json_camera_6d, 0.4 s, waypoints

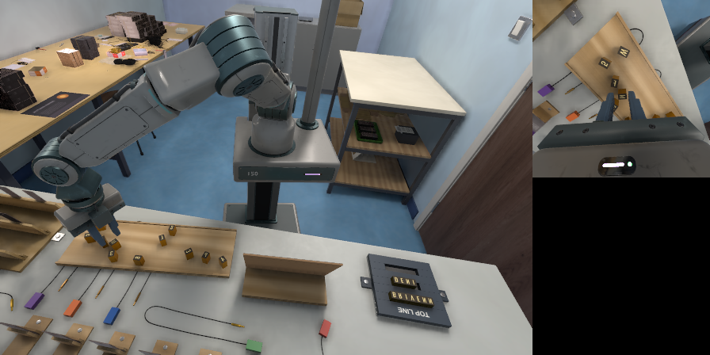R -376 137 599, -7 74 67, 58 -52 63, 25. Base. Camera 1381, 6 -74 -66
{"arm": {"position": [-0.376, 0.137, 0.599], "rotation": [-0.812, -0.433, 0.393, 0.580, -0.516, 0.630], "gripper": 0.025}, "base": [0.000, 0.000, 0.000]}

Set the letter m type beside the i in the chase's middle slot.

{"arm": {"position": [-0.375, 0.146, 0.608], "rotation": [-0.804, -0.439, 0.401, 0.590, -0.510, 0.626], "gripper": 0.025}, "base": [0.000, 0.000, 0.000]}
